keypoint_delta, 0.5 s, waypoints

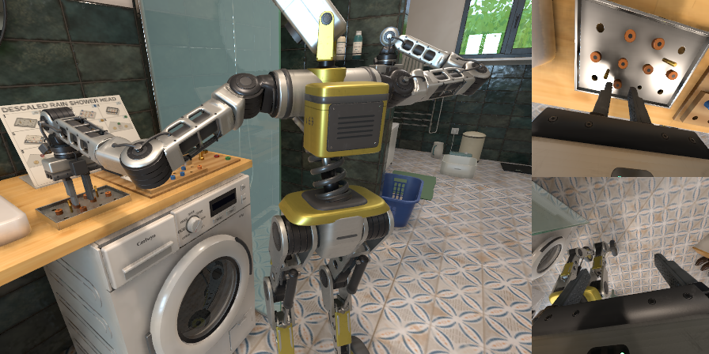R 428 126 1073, 0 100 0, 97 0 25, 110. L -503 322 681, 0 100 0, 56 0 83, 27. Base. Camera 1257, -1 37 93, 100 2 0

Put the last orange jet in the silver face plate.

R500500500 L563459574500500500500500500 B500500500
